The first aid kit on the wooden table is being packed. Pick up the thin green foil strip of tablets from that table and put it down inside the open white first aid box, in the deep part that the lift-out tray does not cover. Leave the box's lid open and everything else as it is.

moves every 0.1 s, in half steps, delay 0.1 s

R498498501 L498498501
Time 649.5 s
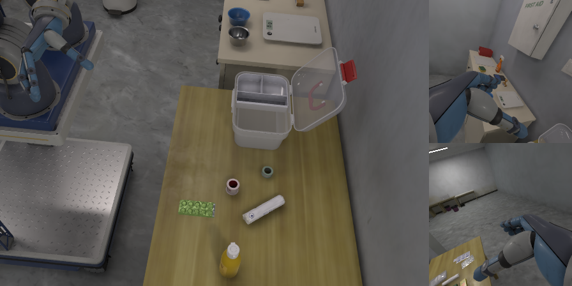C552 R442617372561542433425504434081t513490603i518589604m503590605r489590602e359567430 L493628489593535493493499400080t513510603i518411604m503411605r489410602e392562497

Rm500499500
Ri498500500m500484499r500491501
Ri496500500m500463488r500464495
Ri496500500m501453468r502447473
Ri497500500m502465463r502457456
Rr502481464
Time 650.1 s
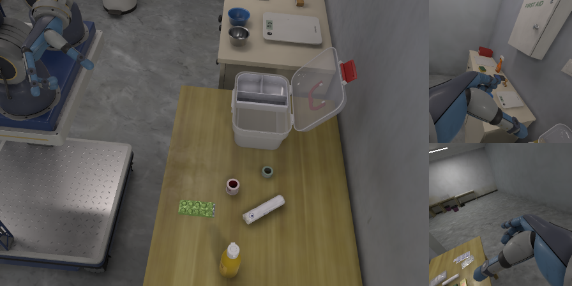C552 R442617372561542433425504434064t513490603i514589604m504545584r490543587e359567430 L493628489593535493493499400080t513510603i518411604m503411605r489410602e392562497

Rr501496481
Rm500499494
Rt500501500i500499500m500500496r500500495
R512512500501496502500t500512501i500489501
R536530497504490507500t500509501i500491501
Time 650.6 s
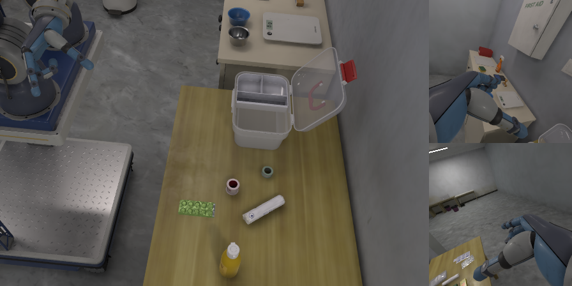C552 R442617372562542433425504433059t513491603i513587604m505536563r492533557e359567430 L493628489593535493493499400080t513510603i518411604m503411605r489410602e392562497

R559548497505484511500t500507501i500492501
R571560497506480513500i500498500
R573568497507480515500t500510501i500489501m500500498r500500499
R574572495507480515500t500503500i500498500m500500499r501500500
R571576494506480513500t500511500i500488500m500500499r500500499
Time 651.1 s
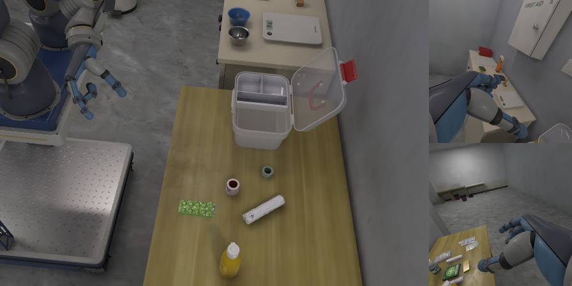C552 R460633371565553446436500423039t513504605i513573606m505537562r491534555e378563428 L493628489593535493493499400080t513510603i518411604m503411605r489410602e392562497

R567578494506480513500t500498499i500504499m500500501r500500501
R563582497506480513500
R559586497506480513500
R553588496506482513500
R550590498507482512500
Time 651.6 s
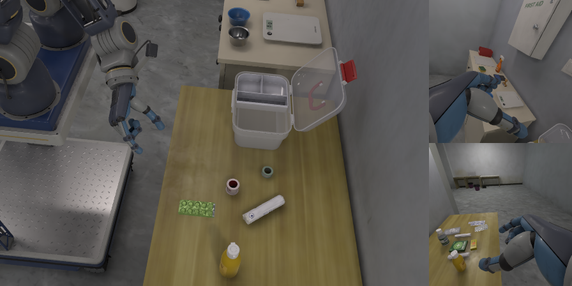C552 R478656370566564461452497413040t513503604i513576605m505536563r492534556e408564427 L493628489593535493493499400080t513510603i518411604m503411605r489410602e392562497

R544592499507480512500
R539594499507480515500
R534596503507480515500
R530600503507478515500
R524600504507478515500
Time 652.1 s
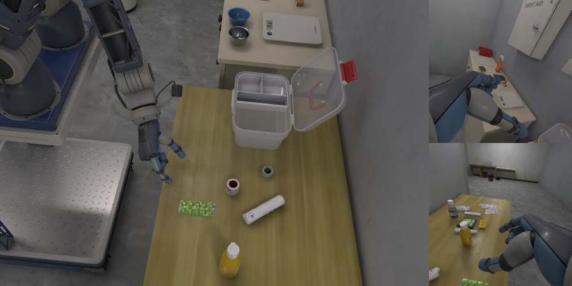C552 R489682370563574477469497405041t513503604i513576605m505536563r492534556e435575423 L493628489593535493493499400080t513510603i518411604m503411605r489410602e392562497

R520600506507478515500
R513594506506480513500
R506584506506482513500
R502568508505484511500
R499554505505486509500
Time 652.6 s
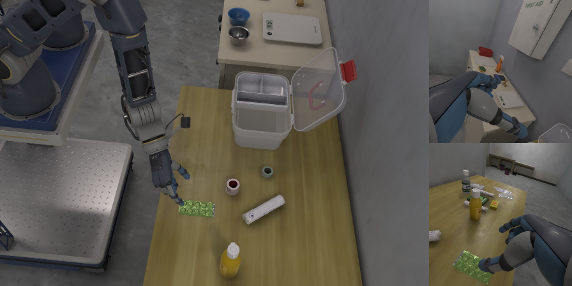C552 R493708372555583493487500401041t513503604i513576605m505536563r492534556e453591415 L493628489593535493493499400080t513510603i518411604m503411605r489410602e392562497

R498536504503490505500
hold
R498500501
hold
hold
hold
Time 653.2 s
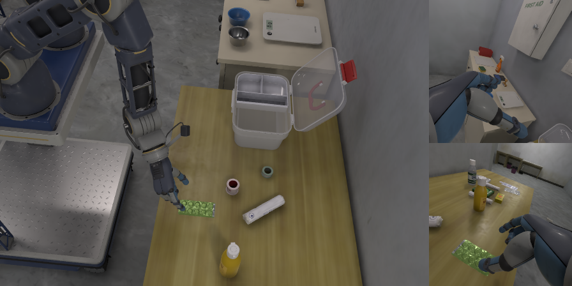C552 R493714373553585497492501400041t513503604i513576605m505536563r492534556e457597411 L493628489593535493493499400080t513510603i518411604m503411605r489410602e392562497

hold
R497496499
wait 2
R501502502
R511516503
R524534502
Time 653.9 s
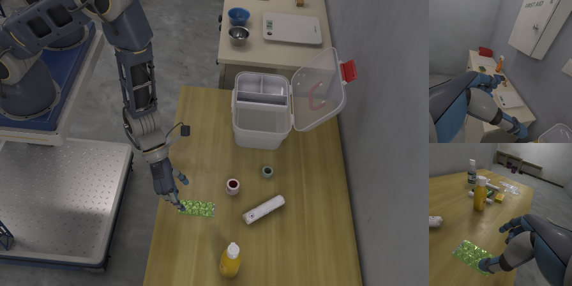C552 R494715373553585497492501400041t513503604i513576605m505536563r492534556e457597411 L493628489593535493493499400080t513510603i518411604m503411605r489410602e392562497

R532550502
R530556503
R522552501500502500500
R513542499
R507530500
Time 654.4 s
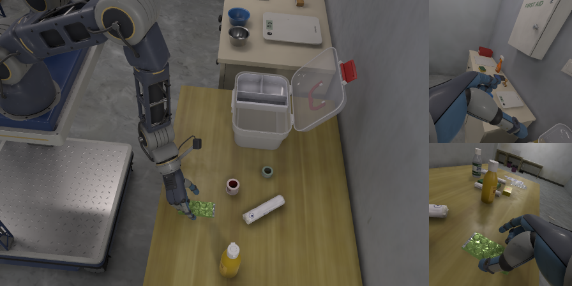C552 R501728373553585497492501400041t513503604i513576605m505536563r492534556e466609411 L493628489593535493493499400080t513510603i518411604m503411605r489410602e392562497

R501520502
R498510501
hold
hold
Rt500513500i500486500
hold
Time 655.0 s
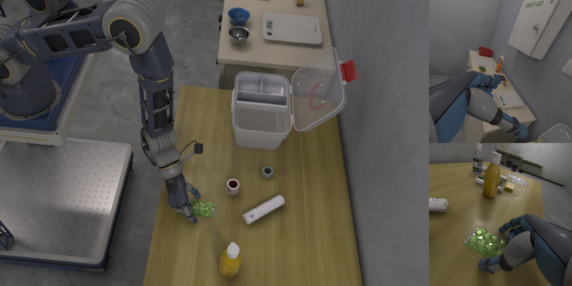C552 R502732373553585496491501400041t513503604i513576605m505536563r492534556e468614410 L493628489593535493493499400080t513510603i518411604m503411605r489410602e392562497

Rt499512500i499487500
Rt499510500i499488500
Ri499489500
Rt500508500i500489500
Ri500496500
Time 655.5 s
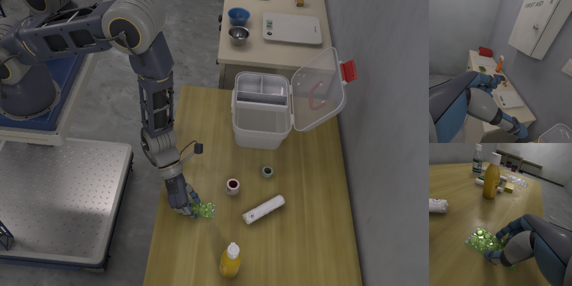C552 R502732373553585496491501400018t513518605i512560606m505536563r492534556e468614410 L493628489593535493493499400080t513510603i518411604m503411605r489410602e392562497

Rt501503499i501495498m500500499r500500499
Rt500506498i501491497m500500497r500500497
hold
Rm500500497
Rm500500497r500500498
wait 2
R499482503m500500497r500500498
R500462504
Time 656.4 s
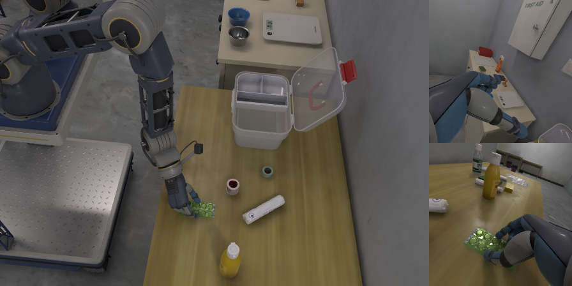C552 R502732373553585496491501400018t513517604i513559605m505537557r492534552e468614410 L493628489593535493493499400080t513510603i518411604m503411605r489410602e392562497

R501436506501498502500t501506499i501493499r500501498
R508420514500494504500t501504499i501495499
R520412530501492509500m500500501r500501500
R533412546501492509500m500500502
R544420560501492509500r500500501
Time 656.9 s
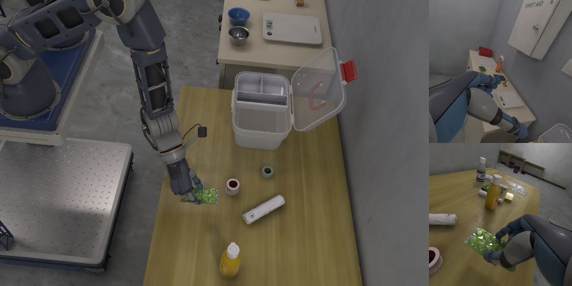C552 R504716377550587499495502400019t513516604i513559605m505537555r492535549e460599417 L493628489593535493493499400080t513510603i518411604m503411605r489410602e392562497

R549432569502490511500
R554444577502490511500e477478575
R557454582502490511500e485486552
R559464586502490511500e492494526
R560470587502490511500
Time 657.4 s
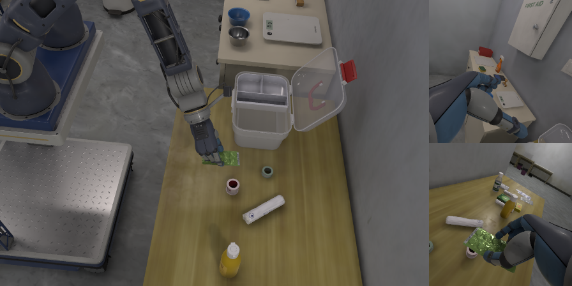C552 R518699395542591504504503400019t513516604i513559605m505537557r492535550e453589437 L493628489593535493493499400080t513510603i518411604m503411605r489410602e392562497

R560478587502490511500
R559484586502490511500 L497498499
R559492586502490511500
R559500586501490509500i500495499
R553508575502492508500t500506499i500494499
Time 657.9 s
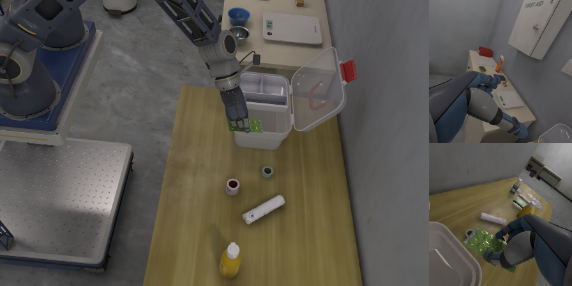C552 R535694419532594509512505401019t513516604i513559605m505537557r492535550e456592437 L493628489593535493493499400080t513510603i518411604m503411605r489410602e392562497

R544514565501494506500t500507499i500493499m500500499r500500499
R534520547500496504500t500508499
R524520535t500505500i501495499
R511512519500498500500
Rm500500501r500500501
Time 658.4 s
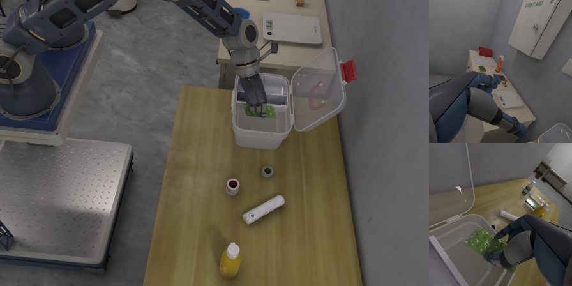C552 R546698434526596511517507402018t513517604i512559605m505537556r492535550e464603441 L493628489593535493493499400080t513510603i518411604m503411605r489410602e392562497

hold
Ri500496499
R499502498
R502522503
R506546506
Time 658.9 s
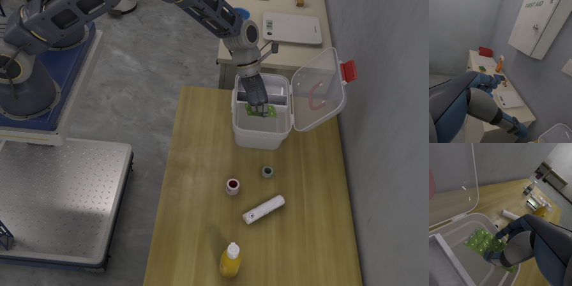C552 R547700435526596511517507402018t513517605i512559605m505537557r492535550e464604441 L493628489593535493493499400080t513510603i518411604m503411605r489410602e392562497

R507566508
R504576507e524554520
R502576508e522556521
R502570508e521554515
R502558503e516546511
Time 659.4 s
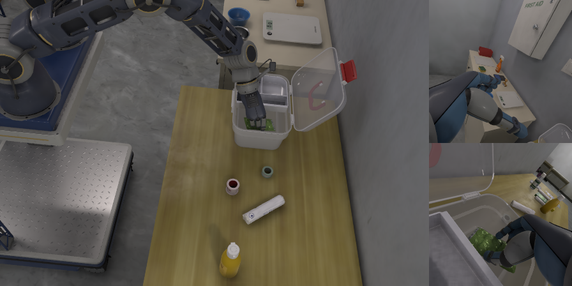C552 R548719437526596511517507402018t513517605i512559605m505537557r492535550e470616445 L493628489593535493493499400080t513510603i518411604m503411605r489410602e392562497

R500544504
R500530504
R499518503t500504499
Rt500502500i500498500m500500502r500500501
Rt500499500i500503500m500500504r500499503
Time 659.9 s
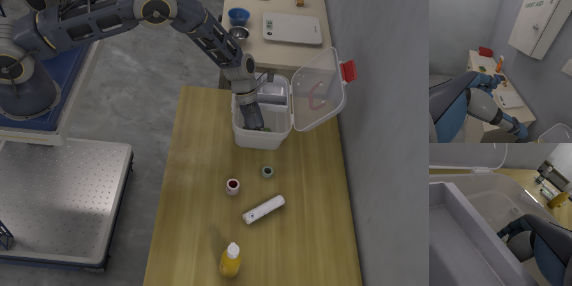C552 R549728438526596511517507402018t513517605i512559605m505536557r492535550e473625447 L493628489593535493493499400080t513510603i518411604m503411605r489410602e392562497

R499498498t500497500i500506500m500500504r500499504
Ri500506500m500500504r500499504
Ri500504500m500500502
Rr500500501
Rt500499500m500500501
hold
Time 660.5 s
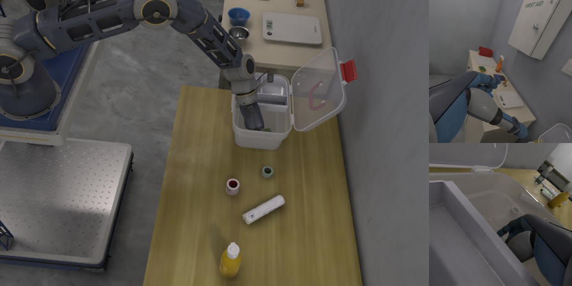C552 R549729438526596511517507402024t513514605i512565605m505536562r492533555e473625447 L493628489593535493493499400080t513510603i518411604m503411605r489410602e392562497

hold
R497478499
R496456498
R494432494
R493416492
R492400491
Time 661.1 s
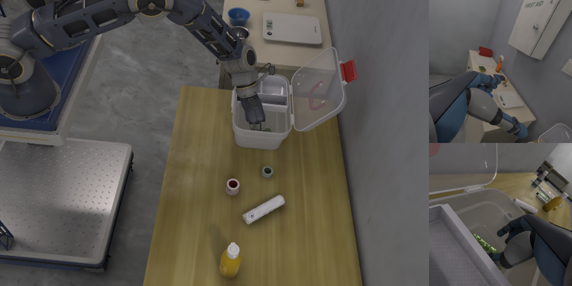C552 R548718437526596511517507402025t512513605i512565605m505536563r492533555e471619445 L493628489593535493493499400080t513510603i518411604m503411605r489410602e392562497

R491392489t500494500i500506500
R484390493t500493500i500507500e461428486
R474396495e454428490
R454406498
R439422495
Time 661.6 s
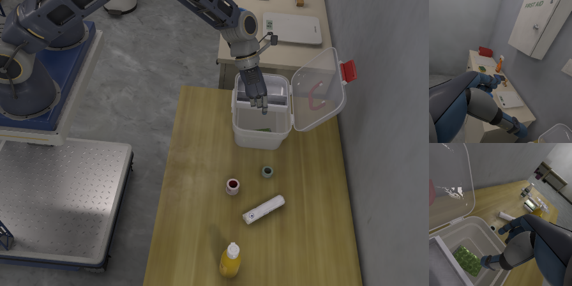C552 R544691435526596511517507402034t512507605i512572605m505536563r492533555e461599441 L493628489593535493493499400080t513510603i518411604m503411605r489410602e392562497

R431440498
R433458498
R457478498
hold
hold
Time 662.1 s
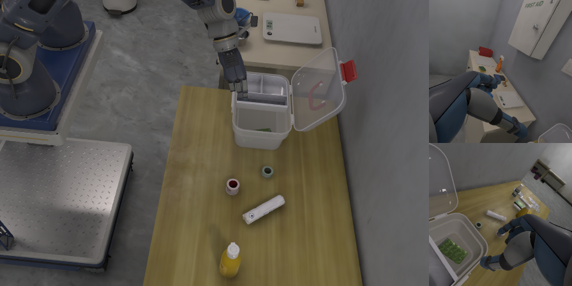C552 R529679435526596511517507402035t512507605i512572605m505536563r492533555e447584439 L493628489593535493493499400080t513510603i518411604m503411605r489410602e392562497

hold
hold
hold
hold
hold
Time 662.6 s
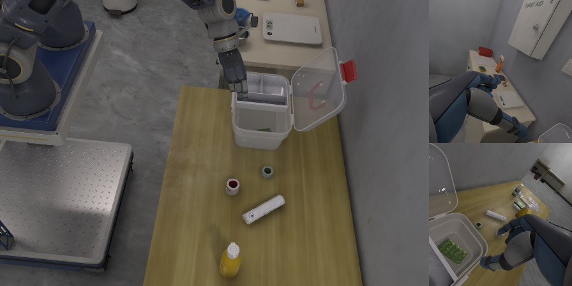C552 R530679435526596511517507402035t512507605i512572605m505536563r492533555e447584439 L493628489593535493493499400080t513510603i518411604m503411605r489410602e392562497

hold
hold
hold
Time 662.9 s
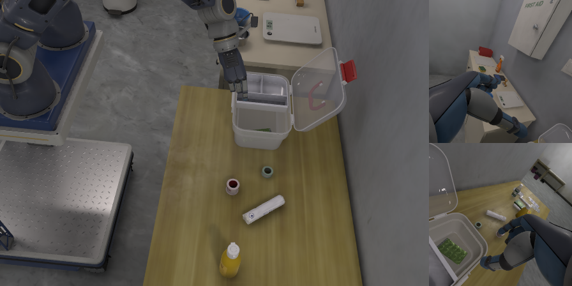C552 R530679435526596511517507402035t512507605i512572605m505536563r492533555e447584439 L493628489593535493493499400080t513510603i518411604m503411605r489410602e392562497

hold
hold
hold
hold
hold
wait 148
done
